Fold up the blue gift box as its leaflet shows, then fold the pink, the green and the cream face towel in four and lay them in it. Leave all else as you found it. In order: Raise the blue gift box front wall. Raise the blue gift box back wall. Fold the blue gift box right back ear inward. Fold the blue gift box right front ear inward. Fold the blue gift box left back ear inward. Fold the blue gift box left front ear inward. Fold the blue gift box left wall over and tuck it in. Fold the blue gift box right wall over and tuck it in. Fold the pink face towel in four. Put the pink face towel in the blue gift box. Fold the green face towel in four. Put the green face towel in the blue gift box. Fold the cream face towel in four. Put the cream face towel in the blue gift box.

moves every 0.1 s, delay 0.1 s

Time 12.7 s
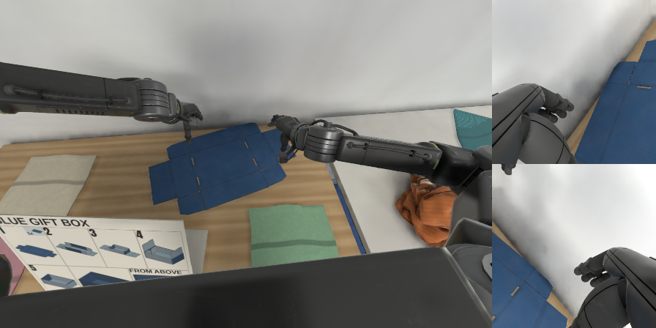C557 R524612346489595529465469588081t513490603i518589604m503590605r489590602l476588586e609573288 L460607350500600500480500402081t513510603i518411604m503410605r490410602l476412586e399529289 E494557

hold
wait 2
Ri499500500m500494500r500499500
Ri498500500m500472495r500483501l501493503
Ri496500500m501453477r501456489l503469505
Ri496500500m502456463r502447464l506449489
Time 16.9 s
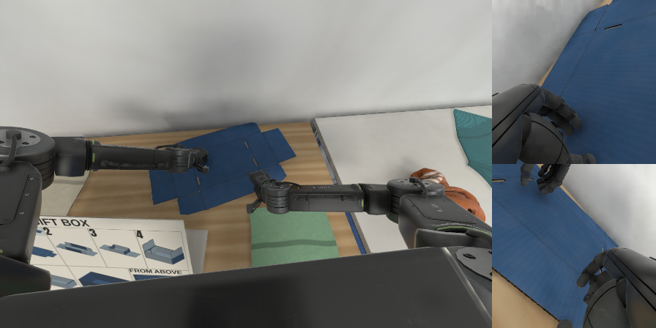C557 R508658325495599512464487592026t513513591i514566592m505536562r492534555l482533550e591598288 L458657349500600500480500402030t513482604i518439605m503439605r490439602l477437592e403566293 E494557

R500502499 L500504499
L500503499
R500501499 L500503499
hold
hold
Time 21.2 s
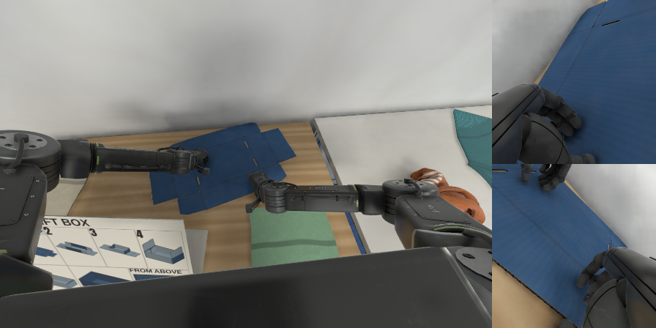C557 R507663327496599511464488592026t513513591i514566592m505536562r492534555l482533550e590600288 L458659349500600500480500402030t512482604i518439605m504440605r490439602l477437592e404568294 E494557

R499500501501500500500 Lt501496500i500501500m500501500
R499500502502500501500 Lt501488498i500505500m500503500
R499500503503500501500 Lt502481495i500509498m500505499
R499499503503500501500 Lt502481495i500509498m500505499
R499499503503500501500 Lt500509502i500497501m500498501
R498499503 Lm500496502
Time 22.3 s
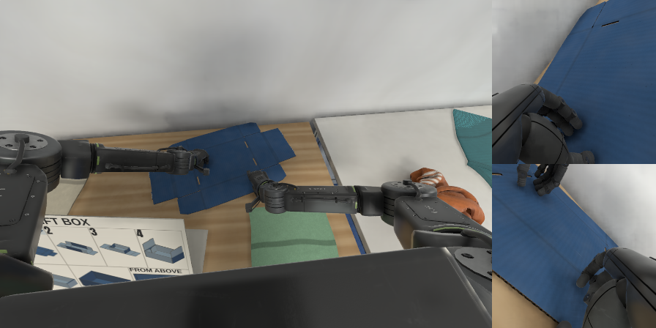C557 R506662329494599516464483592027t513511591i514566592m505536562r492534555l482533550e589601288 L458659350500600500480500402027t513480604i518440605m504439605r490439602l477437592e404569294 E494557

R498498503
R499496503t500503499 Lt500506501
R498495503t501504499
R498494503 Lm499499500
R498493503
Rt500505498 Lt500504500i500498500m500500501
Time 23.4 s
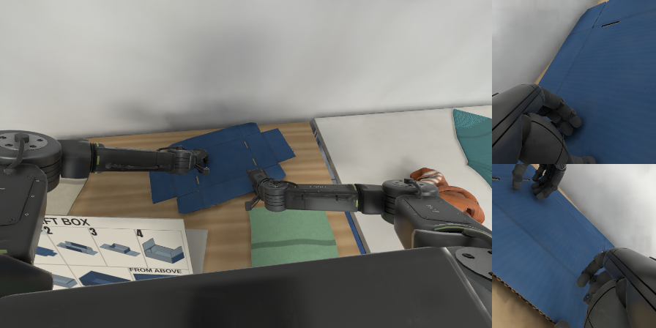C557 R506660330493599516464483592027t515511591i514566592m505536562r492534555l482533550e589600289 L458659350500600500480500402034t512484605i517437606m503438605r490439602l477437592e404568294 E494557

Rt499506496 Lt501500500
R498497502 Li500502500
R498495502500501500500t498506496
R498491503 Lt502499501
R497488504 Li500503500
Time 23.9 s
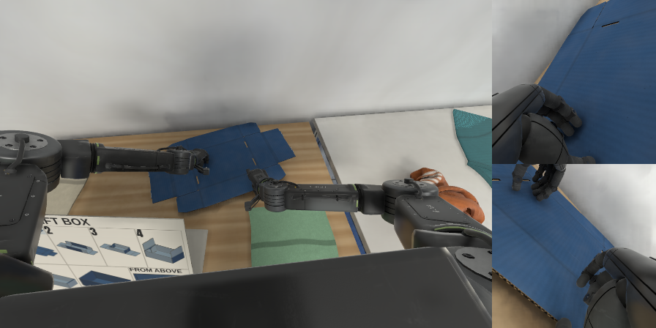C557 R506659329494599516464483592025t515513590i514566592m505536562r492534555l482533550e589600289 L458659350500600501480501402033t512484604i518437606m504440605r490439602l477437592e404568294 E494557

R497486506t499505496
R497485508t500504496e499492509 Lt502498500i500503499
R496484510
R496484511t500501498 Lt503499500m500499500
R496484508t499495502 Li500499500
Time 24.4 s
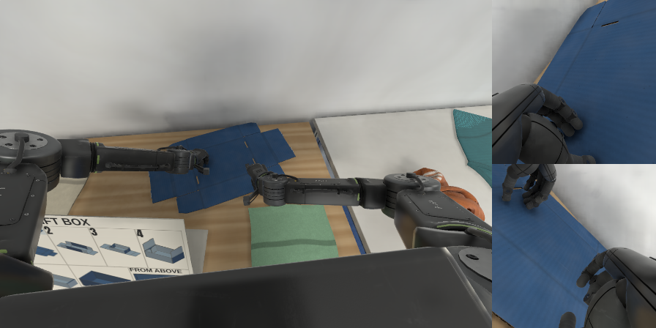C557 R505654332494599516465483592020t514519587i514566592m505536562r492534555l482533550e590598291 L458659349500600500480500402030t512483605i518441605m504440605r490439602l477437592e404568294 E494557

R496485508t499494503 Lt503497500i500498501m499499500
R496486509 Lm499499500
R496488511
R496489512 Li500499500
R496491512 Lt503497499
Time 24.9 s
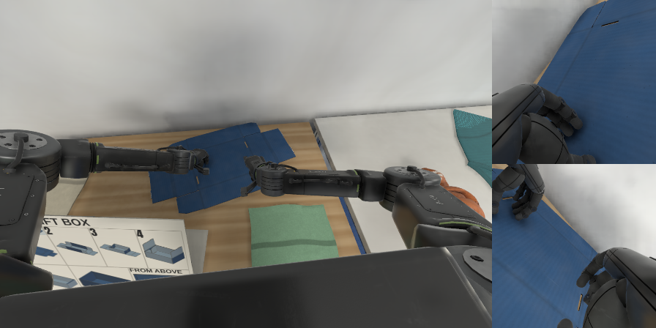C557 R503648336494599516465483592025t513513590i514566592m505536562r492534555l482533550e589595294 L458659349500600500480500402031t512483605i518440605m503439605r490439602l477437592e404568294 E494557

R495492511
R496494508
Lm501500500
Li500498500
Lt501498500
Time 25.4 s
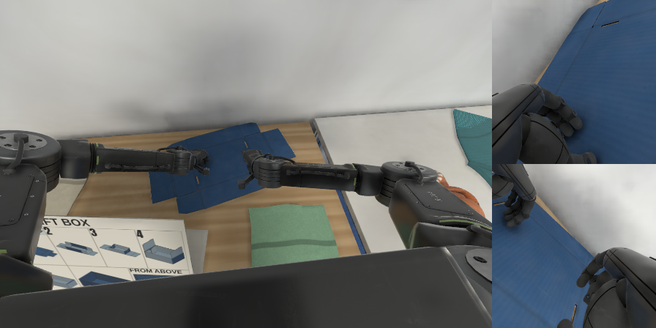C557 R502645339494599516465483592026t513513590i514566592m505536562r492534555l482533550e587594296 L458659349500600500480500402029t514481604i518440605m503440605r490439602l477437592e404568294 E494557

Li500498501m500500501
Li500498501
R501500499 Lt500499501
R506503493
R511507486 L500504498t499501501i500497501
R517514480 Lm500499500
R520520478e516503484 L500505499i500497500
R522526481500501500500e516503484 L500506499t498502500
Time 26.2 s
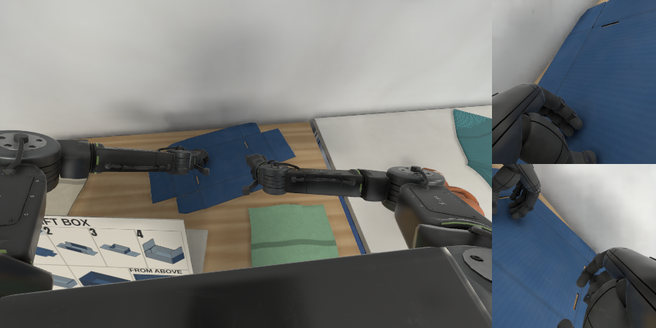C557 R506648335494599516465483592026t513513590i514566592m505536562r492534555l482533550e590595293 L458659349500600500480500402027t514480605i517440606m503440605r490439602l477437592e404568294 E494557

R521529486 Lt498503500
R517530490
R513527494 Lt498503500
R508520498 Lt498504500
R503512500
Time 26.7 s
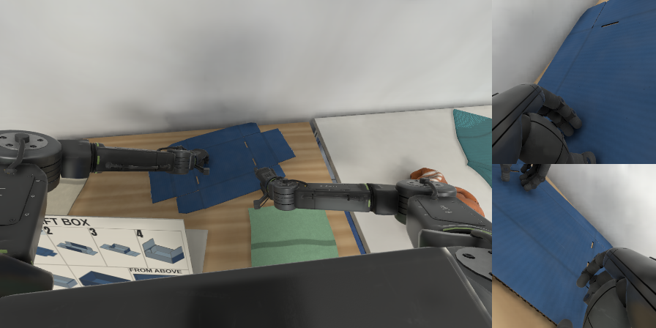C557 R513660330494599516466483592026t513513590i514566592m505536562r492534555l482533550e595597287 L458659350500600500480500402028t514481604i517439605m503440605r490439602l477437592e404568294 E494557

R500506502 L499506498
R498503502
R498501503 Lt497504501
R498500504 Li501498501
R498500504
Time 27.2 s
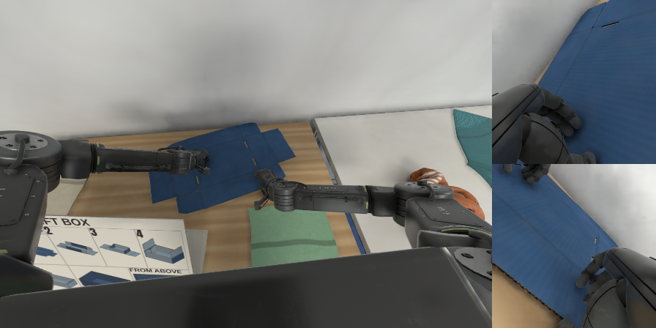C557 R513663331494599516466483592026t513513590i514566592m505536562r492534555l482533550e594598286 L458659350501600500480501402029t513481604i517439605m503440605r490439602l477437592e404569294 E494557

R498500504 Lt497505501
R499500504 Lm500499501
R499500504 Lt496505501
R499498503501500500500 Lt496506501
R499497503503500501500 Lm500499500
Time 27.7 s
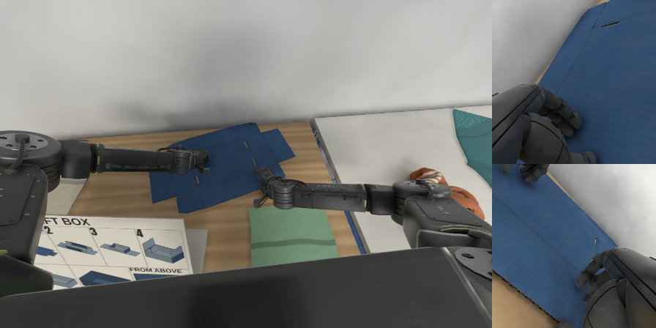C557 R513662333494599516465483592027t514512591i514566592m505536562r492534555l482533550e593598287 L458659350501600501481501402028t513480604i518439606m503439605r490439602l477437592e404569294 E494557

R499495502506500502500
R499493501509500503500t499503499 Lt496507500
R499491500511500504500
R499491500513500505500t499504499
R500491500514500505500e505504489 Lt496507501m500501500
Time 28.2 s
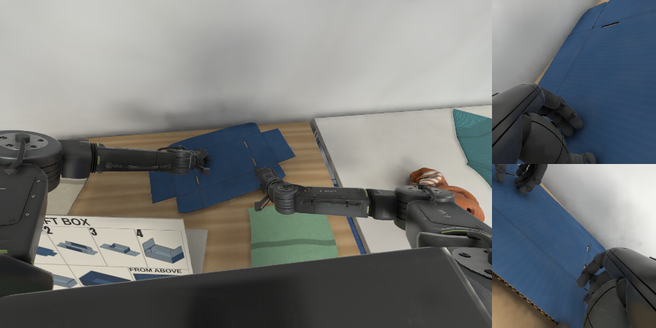C557 R513660333490596526466472590028t513511591i514566592m505536562r492534555l482533550e595599285 L458659350501600500480501402030t513482604i518439606m503439605r490439602l477437592e404569294 E494557

R500491500514500505500t499505498 Li500498500m500501500
hold
R499496501505500502500
Rt500504499 Lm500499500
Rt500503499
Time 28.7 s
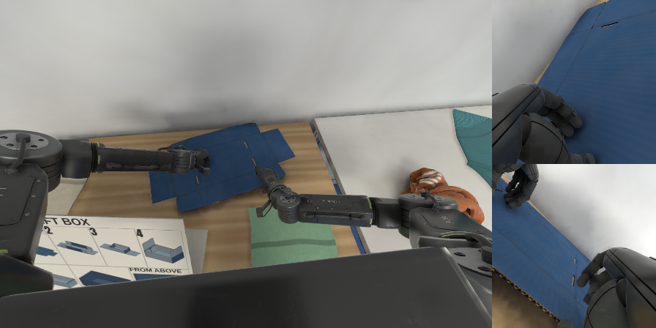C557 R513657333485591539468458585026t513513590i514566592m505536562r492534555l482533550e596601281 L458659350500600500480500402029t512481605i518438605m503440605r490439602l477437592e404569295 E494557

hold
Lt498508500i500499500
R499498502502500501500 Li500499500
R499495502506500502500 Li500500501
R499492502509500503500t499504498 L498506498i500500501
R498490503511500504500
R498488503511500504500
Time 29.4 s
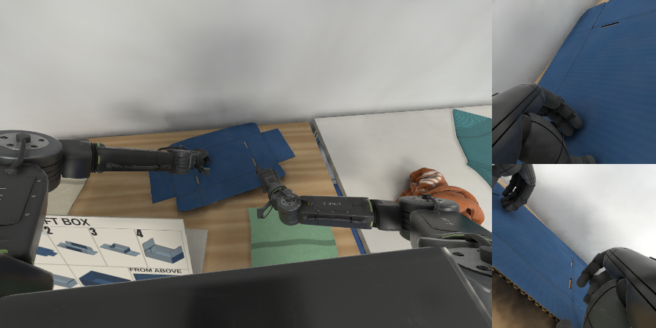C557 R513656333484588544469453583026t514513591i514566592m505536562r492534555l482533550e597601279 L458659350501600500480500402033t511484604i518439606m503439605r490439602l477437592e404569294 E494557

R498487504510500504500 Lt500503501
R497487505509500504500t499503499 Li500500499
R497487506508500503500 Lt500502500
R496487508506500503500 Lt500502500
R496487509505500502500t500502499 Lt500502500
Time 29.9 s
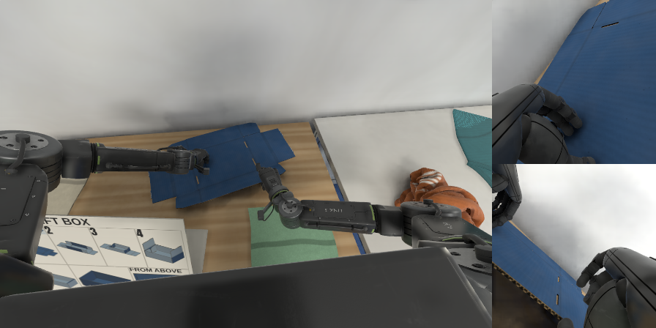C557 R512651334479581555471441576025t513514590i514566592m505536562r492534555l482533550e597602277 L458659350501600500480500402032t511484605i518439605m503439605r490439602l477437592e404569295 E494557

R496488509504500502500
R496490509504500501500t500501499 Lt501501501
R497493507t500501500 Li500500501
R497495505t501500500 Lt501500501
R498498503 Lm500501501
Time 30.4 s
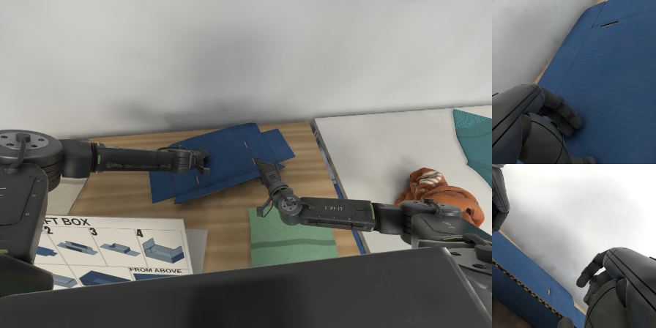C557 R511647337477577560473436572024t514514590i514566592m505536562r492534555l482533550e597602278 L458659350500600500480500402032t512484605i518439605m503439605r490439602l477437592e404568295 E494557

Rt501500500 Lt501499500m500501500
hold
Rt502500500
R498499502 Lt502498500
R497497505
R496494508t502500500e498497508 Lt502497500i499500500
R494492511
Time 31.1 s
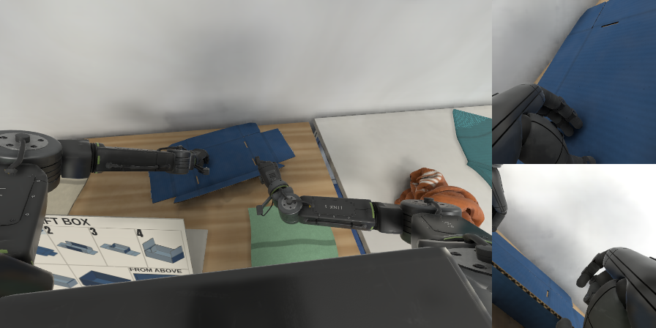C557 R511646338478577560473436572026t515513590i514566592m505536562r492534555l482533550e597602278 L458659350500600500480500402032t512484605i518439606m503440605r490439602l477437592e404569295 E494557

R493492513 Lt502497500
R493492515t502501500
R493493516 Lt503496500
R493495516499500500500
R493497517496500499500 Lt503495500
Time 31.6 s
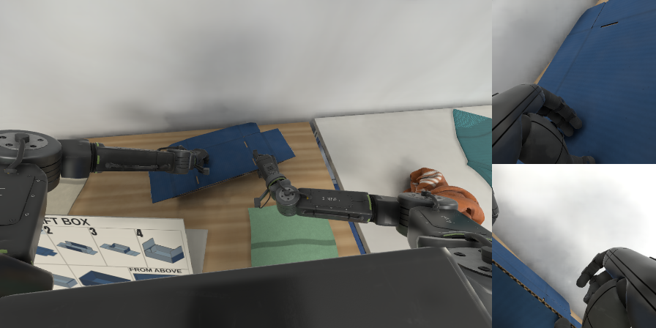C557 R509642343478577560473436572026t516513590i514566592m505536562r492534555l482533550e595601282 L458659350500600500480500402032t512484605i517439605m503440605r490439602l477437592e404568295 E494557

R493500518493500498500 Li500500499
R492502518491500497500
R492504517489500496500 Lt503495499
R493505517488500495500t499501500
R494506516487500495500 Lt503495499i500500501m500499500
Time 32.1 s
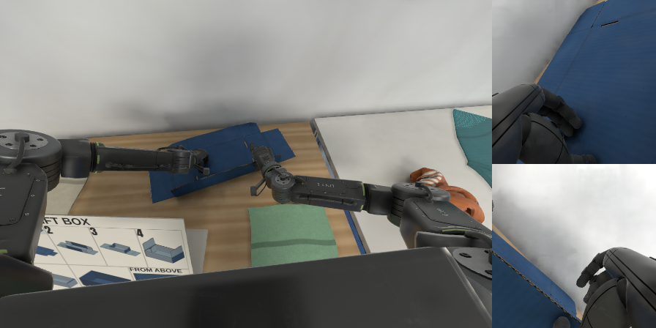C557 R507643349480583552471444578026t517513590i514566592m505536562r492534555l482533550e592599287 L458659350500600499480500402031t512483605i517439605m503440605r490439602l477437592e404568295 E494557

R494506515487500495500t498501500
R495507514487500495500 Lt503494500
R495507512488500495500t498501500e488488519
R496506510490500496500t498500500
R497504508492500497500t498500500 Lt502495500
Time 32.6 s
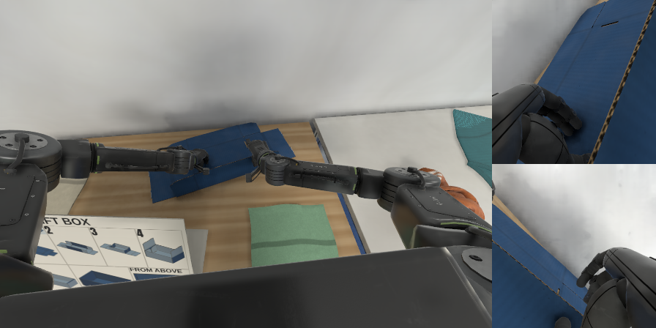C557 R505646355486593535467462587025t516513590i514566592m505536562r492534555l482533550e588595295 L458659350501600500480500402030t513482604i517440605m504439605r490439602l477437592e404568294 E494557

R498503506495500498500t498500500
R499503505496500498500
hold
hold
Lt501496499i501499500
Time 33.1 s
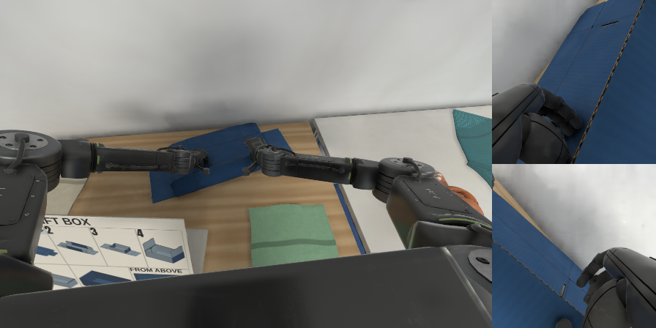C557 R504647357490596527466471589026t514513590i514566592m505536562r492534555l482533550e585593298 L458659350501600500480500402030t513482605i517440605m504439605r490439602l477437592e404568295 E494557

Rt499501500
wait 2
R502500496499500500500t498495502i499506502 Lt500496500
R503499490498500499500t496488509i499511508 Lm500500501
R504498483497500499500t496481513i499515513 Li500499501
R504496479496500498500t499480508i500513510
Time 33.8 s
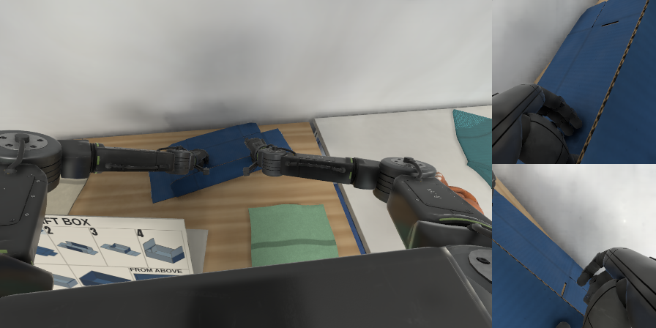C557 R504647355490596526466472590034t513508593i513571595m505536562r492534555l482533550e586593298 L458659350501600500480500402030t514482604i518440605m504439605r490439602l477437592e404568294 E494557

R503494477495500498500i501509504 Lt500496500
R502491477493500498500t506494499i501506499
R500488479492500497500t505499501i500504499
R498486482491500497500 Lt499495499
R497484486491500496500t499502502e498487511 Li500498500
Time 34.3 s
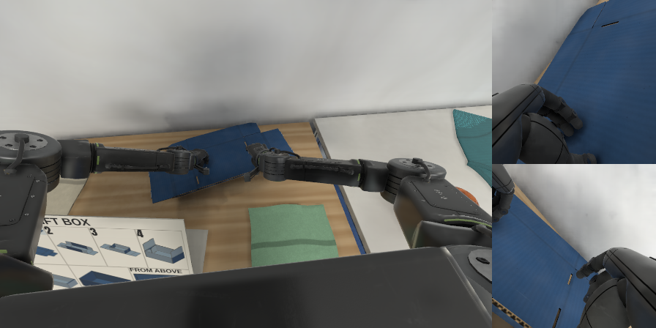C557 R506644346493598519466480592062t515487602i513588604m505536562r492534555l482533550e589591297 L458659350501600500480500402029t513482605i518440606m503440605r490439602l477437592e404568294 E494557

R496484489491500496500t497502501
R495484493492500497500 Lm500499500
R495486496493500498500 Lt499496500
R496490498 Li500498500
hold
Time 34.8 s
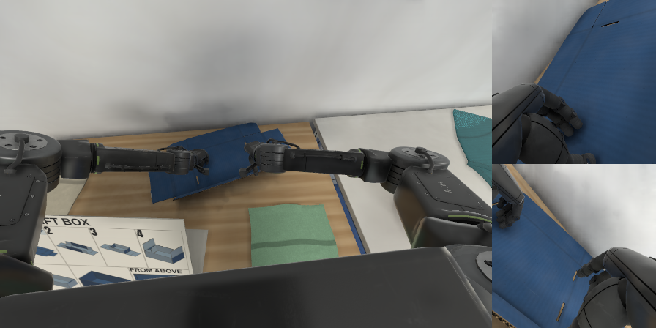C557 R504638341497600507465493593061t513489603i513589604m505536562r492534555l482533550e588587301 L458659350500600500480500402029t513482604i518440605m503440605r490439602l477437592e404568294 E494557

hold
hold
hold
Ri501500500m500500504r500500501 Lt499497500i500498501
Ri503500500m499501517r500498510l500499503
Ri504500500m498519535r499506531l500500521
